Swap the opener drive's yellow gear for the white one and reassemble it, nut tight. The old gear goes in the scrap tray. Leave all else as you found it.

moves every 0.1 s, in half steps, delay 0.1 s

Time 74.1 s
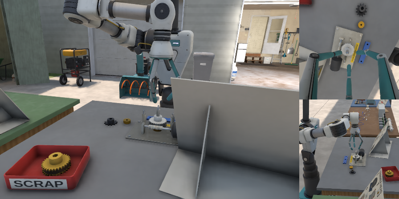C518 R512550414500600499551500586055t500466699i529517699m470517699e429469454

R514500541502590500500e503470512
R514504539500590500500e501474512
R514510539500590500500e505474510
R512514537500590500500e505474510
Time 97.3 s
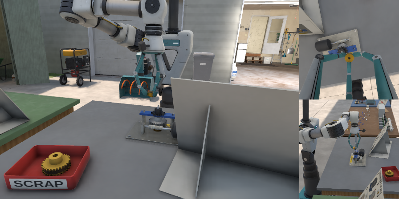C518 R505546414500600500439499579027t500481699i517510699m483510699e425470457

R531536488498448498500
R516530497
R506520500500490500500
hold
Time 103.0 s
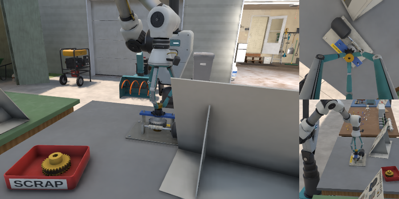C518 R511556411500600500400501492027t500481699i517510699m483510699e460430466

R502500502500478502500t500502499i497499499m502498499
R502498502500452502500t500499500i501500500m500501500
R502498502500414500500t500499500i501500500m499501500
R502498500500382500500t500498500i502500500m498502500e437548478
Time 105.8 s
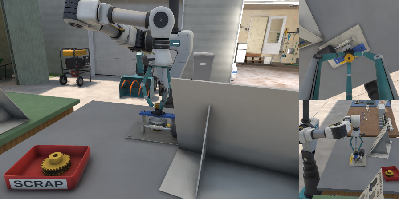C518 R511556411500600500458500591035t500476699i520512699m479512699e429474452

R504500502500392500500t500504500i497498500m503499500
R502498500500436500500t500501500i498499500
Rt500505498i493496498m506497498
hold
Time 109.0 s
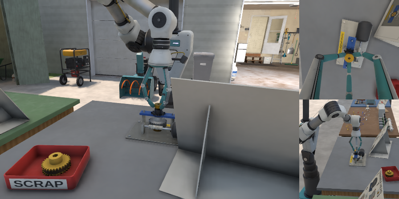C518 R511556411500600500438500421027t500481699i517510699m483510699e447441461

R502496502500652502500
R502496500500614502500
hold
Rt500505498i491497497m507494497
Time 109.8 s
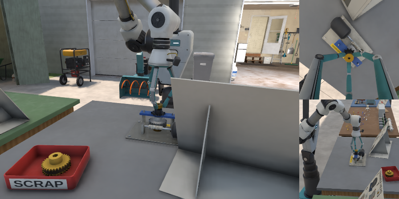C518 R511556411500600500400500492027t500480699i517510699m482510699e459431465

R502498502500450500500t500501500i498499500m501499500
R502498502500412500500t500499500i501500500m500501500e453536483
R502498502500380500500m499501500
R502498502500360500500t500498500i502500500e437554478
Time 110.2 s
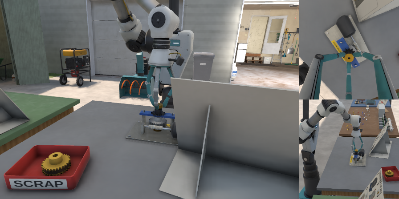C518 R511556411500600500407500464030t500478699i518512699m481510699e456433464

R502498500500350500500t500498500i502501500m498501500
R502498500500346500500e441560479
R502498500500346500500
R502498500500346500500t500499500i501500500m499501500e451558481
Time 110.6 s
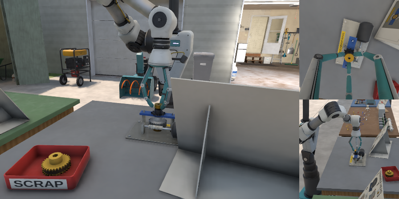C518 R511556411500600500461500408034t500477699i520512699m479511699e446441461

R502498502500344500500
R502498502500344500500t500499500e465554482
R504500502500344500500
R502500500500346500500e471552484
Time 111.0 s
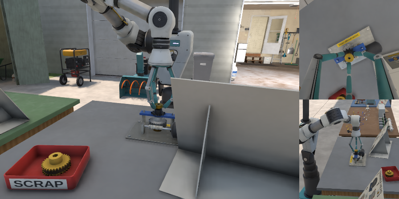C518 R511556411500600500533500405036t500476699i521512699m479512699e439450458

R504498500500346500500
R502498500500344500500e477548487
R502498502500344502500
R502498502500344502500
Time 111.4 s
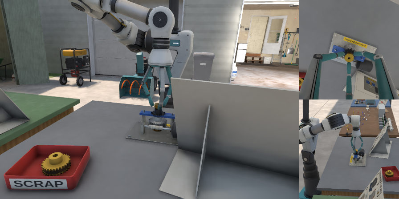C518 R511556411500600500592500461036t500475699i521512699m479512699e435458456

R504498502500344500500e483544489
R504498500500344500500
R502498500500346500500e484540491
R502498502500346500500
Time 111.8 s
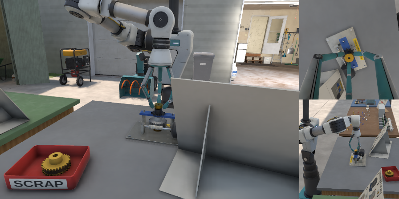C518 R511556411500600500586500551036t500475699i521512699m479512699e432465454

R502498500500346500500e486538493
R502498502500344500500
R504498502500344500500e488532495
R504500502498344500500
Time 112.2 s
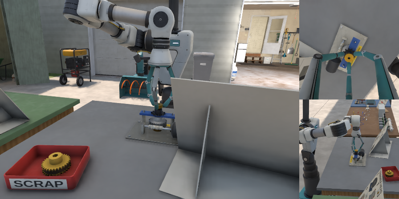C518 R511556411500600500520500598036t500475699i521512699m479512699e430471452

R502500500498344500500t500502500i498499500m502499500e492530496
R502498500500344500500t500505500i496498500m504498500
R502498500500352500500m504498500
R502498500500392500500t500502499i497498499
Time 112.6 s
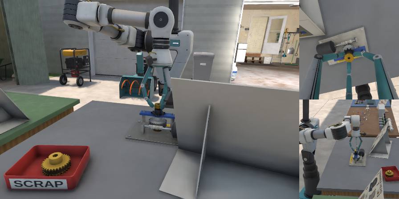C518 R511556411500600500440500580030t500479699i519511699m481511699e429476452

R502498502500436500500t500505498i493495497m507496497
Rt500508497i490493496m512495496
R504498502t500507498i491494497
Rt500507498m510496497
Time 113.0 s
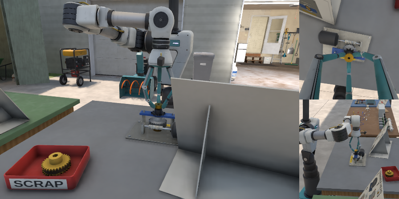C518 R511556411500600500415500553027t500480698i517510699m482509699e428479451

hold
R504498502500508500500
R502498502500548500500e500488504
R502498502500594500500
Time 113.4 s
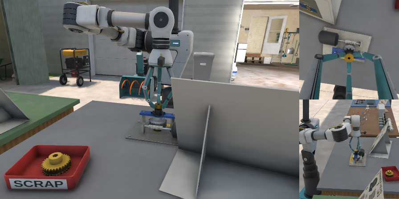C518 R511556411500600500416500554027t500480698i517510699m483510699e428479451

R502498502500632500500e506470506
R502498500500652500500
R502498500500658502500i490496497m508494497e506468506
R502498500500662502500
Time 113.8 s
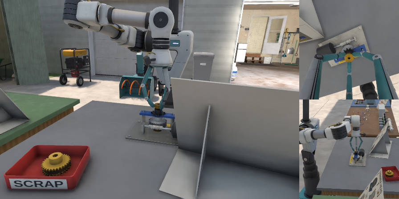C518 R511556411500600500458500591027t500480698i518509699m483510699e429475452

R502498502500662502500
R502498502500662500500e508462508
R502498502500662500500
R502498502500662500500e511458511
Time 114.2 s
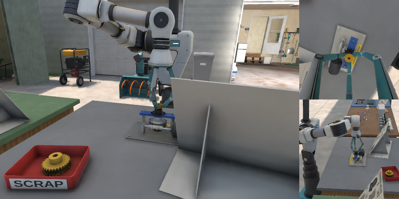C518 R511556411500600500542500591027t500480698i517510699m483510699e430470452

R502498502500662500500
R502498500500662500500e513460511
R502498502500662500500
R502498502500662500500e519452513
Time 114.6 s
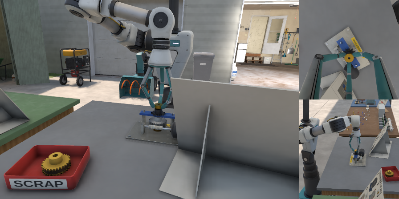C518 R511557411500600500599500516027t500480698i517510699m483510699e432464454

R502498502500662500500
R502498502500662500500t500506499m509493497
R502498500500662500500e527454512
R502498500500662500500
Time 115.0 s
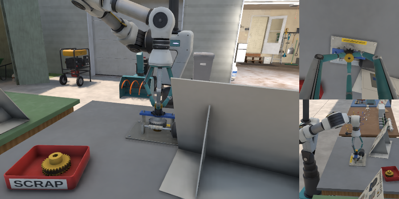C518 R511557411500600500576500435027t500480699i517510699m483510699e435457456

R502498502500662500500e533444518
R502498502500662500500
R502498502500662500500
R502498502500662500500e545446519
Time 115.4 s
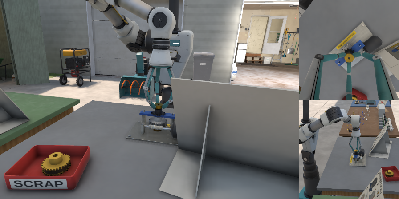C518 R511557411500600500499500400027t500480699i517510699m483510699e441448458

R502498502500660500500
R502498502500660500500e557440523
R502498502500662500500
R502498500500654502500e569444522
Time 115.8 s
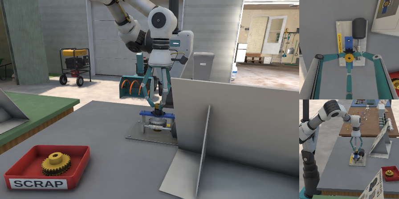C518 R511557411500600500423500436027t500480699i518510699m483510699e448439461

R504498500500614502500
R504498500500566502500
hold
hold
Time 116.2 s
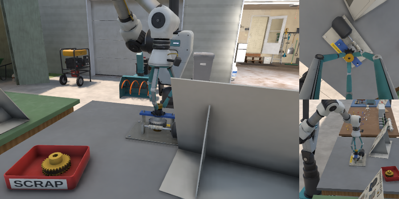C518 R511557411500600500401500489027t500480699i517510699m483510699e457432464

hold
R502498502
R502498502500496500500t500505499i492496498m506495498
R502498502500478500500t500502499i497499499m502498499
R502498502500450500500t500499500i501500500m499500500
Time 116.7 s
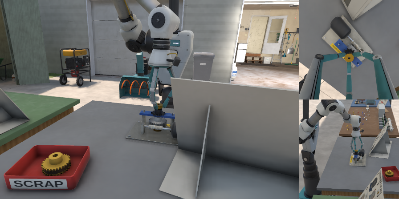C518 R511557411500600500400500491027t500480699i517510699m483510699e458432465

R502498502500412500500i501500500m499501500e455534485
R502498502500380500500t500498500i502500500m499502500
R502498500500360500500t500498500m499502500e439556476
R504498500500352500500i501500500
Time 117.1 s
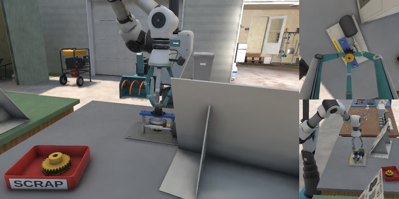C518 R511557411500600500407500463030t500479699i519511699m481510699e452436463

R502498500500348500500m499500500e443560479
R502498500500346500500t500499500i501501500m499500500
R502498500500344500500m498501500e455558481
R502498500500344500500i501501500
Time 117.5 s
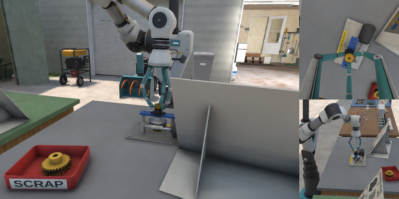C518 R511557411500600500471500404034t500477699i520512699m480511699e443445459

R504498500500344500500t500499500e465556482
R504498500500346500500e469552484
R502498500500346500500
R502500502500346500500e475546489
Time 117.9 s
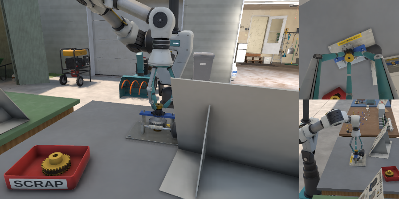C518 R511556411500600500552500414037t500475699i521512699m478512699e437453457

R502500502500344500500
R504498502500344500500
R504498502500344502500e483546487
R502498500500344502500
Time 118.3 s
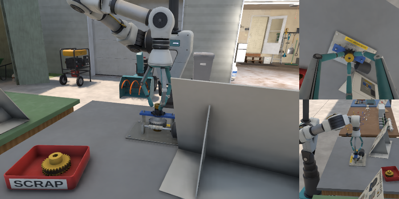C518 R511557411500600500598500481037t500475699i521512699m478512699e433461455

R502498500500344500500e487540489
R502500500500344500500
R502498500500346500500e486538493
R502498502500346500500
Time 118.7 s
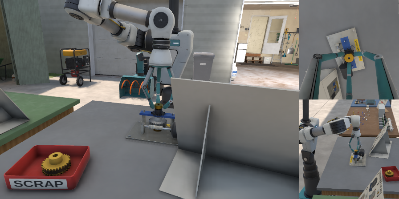C518 R511557411500600500580500560037t500475699i521512699m478513699e431467453

R504498502500344500500e490534493
R504498502500344500500
R504498500500344500500e488534495
R502498502500344500500t500501500i498499500m501499500
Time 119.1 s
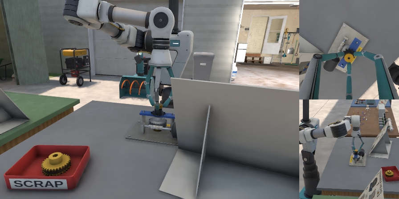C518 R511557411500600500509500600037t500475699i521512699m478513699e430473452

R502498502500344500500t500504500i497498500m503498500e492532496
R502500502500352500500i497498500
R502498500498392500500t500504500i497498500m503498500
R502500500500436500500t500501500
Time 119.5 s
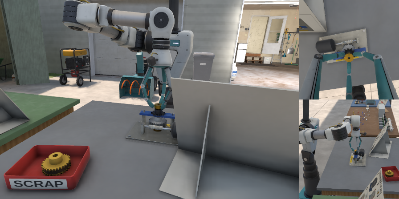C518 R511556411500600500432500574031t500478699i519511699m481511699e429478451

Rt500505499i493495498m507496498
Rm507497498
R504498502t500506498
Rm507497498
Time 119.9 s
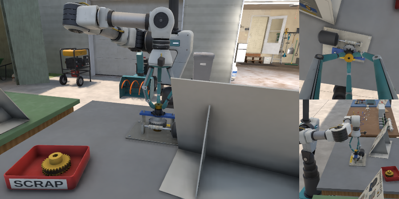C518 R511557411500600500415500552028t500479699i517511699m482510699e428480451

hold
Rt500505499i494495498
hold
R504496502
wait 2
R504498502500548500500e500486504
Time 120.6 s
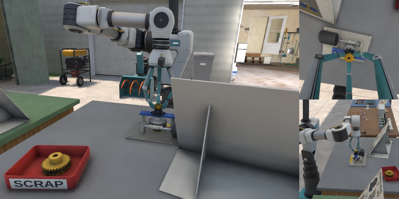C518 R511557411500600500415500552028t500479699i517510699m482510699e429480451

R504498502500596500500
R504498502500636500500
R502498502500654500500e504468508
R502498502500660500500i491498498m504495499
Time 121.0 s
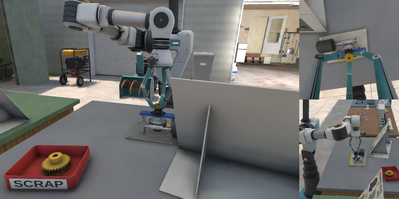C518 R511557411500600500449500586027t500480699i519508699m484511699e429477451

R502498502500662502500
R502498502500662502500e508468506
R504498502500662500500
R504498502500662500500e507464510
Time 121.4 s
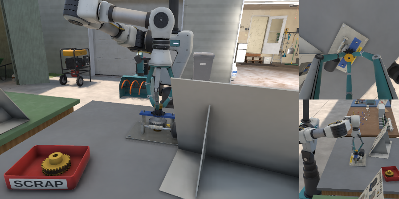C518 R511557411500600500532500595027t500479699i518509699m483510699e430472452

R504498502500662500500
R502498502500662500500t500506499i491498498m506495498e516458509
R502498502500662500500t500505499i492499498m505495498
R502498500500662500500i493499498m505496498e515458511
